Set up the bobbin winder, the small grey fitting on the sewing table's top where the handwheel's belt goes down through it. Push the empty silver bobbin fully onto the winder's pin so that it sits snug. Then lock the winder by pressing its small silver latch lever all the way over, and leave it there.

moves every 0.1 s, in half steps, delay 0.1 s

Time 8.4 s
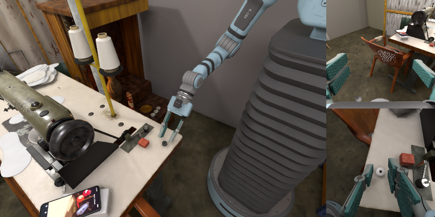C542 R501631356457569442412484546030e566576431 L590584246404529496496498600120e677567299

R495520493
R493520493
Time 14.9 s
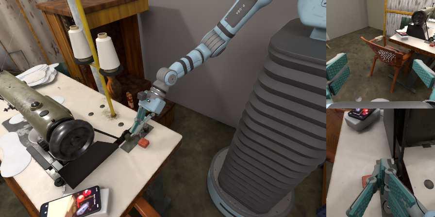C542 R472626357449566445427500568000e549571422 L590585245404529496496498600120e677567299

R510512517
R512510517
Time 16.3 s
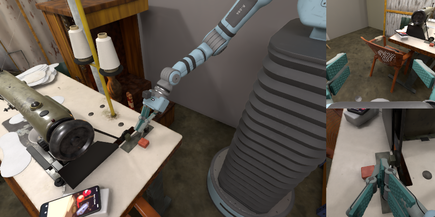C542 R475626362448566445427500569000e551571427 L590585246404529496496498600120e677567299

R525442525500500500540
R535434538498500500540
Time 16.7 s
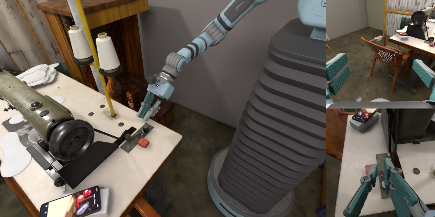C542 R481614368447565446428499569022e552567440 L590585246404529497496498600120e677567299

R523460523500498498540
R514474514498498500540
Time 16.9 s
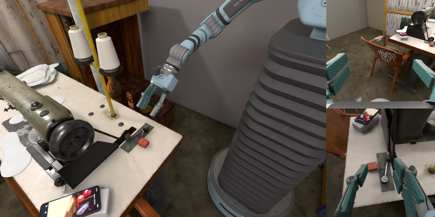C542 R484608372448566446428500569057e551562448 L590584246404529496496498600120e677567299

R507488505498500500540
R502496502500500500537
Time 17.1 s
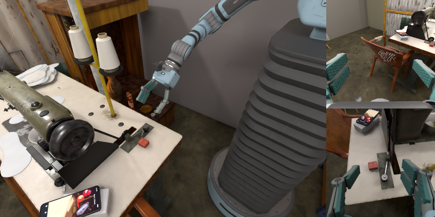C542 R485606373448565445427500569093e550558452 L590584246404529496496498600120e677567299

hold
R500500500
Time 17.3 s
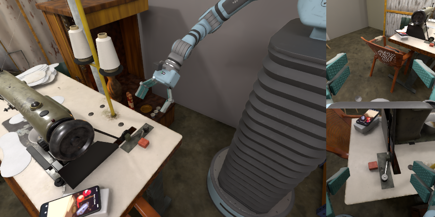C542 R485606373448566445428500569119e550557452 L590584246404529496496498600120e677567299

hold
hold
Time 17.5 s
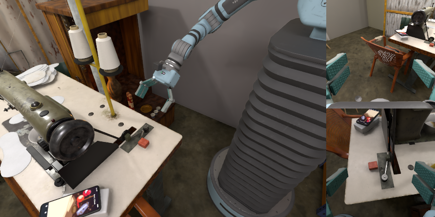C542 R485606373448566445427500569120e550557452 L590584246404529496496498600120e677567299

hold
hold
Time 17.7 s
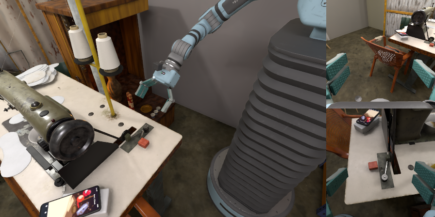C542 R485606373448566445427500569120e550557452 L590584246404529496496498600120e677567299

hold
hold
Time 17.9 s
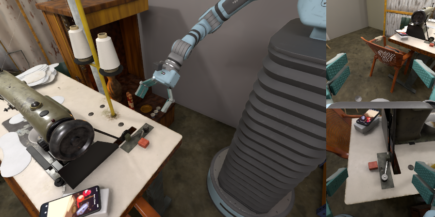C542 R485606373448566445427500569120e550557452 L590584246404529496496498600120e677567299

hold
hold
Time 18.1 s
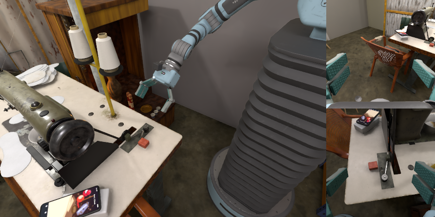C542 R485606373448566445427500569120e550557452 L590584246404529496496498600120e677567299

done
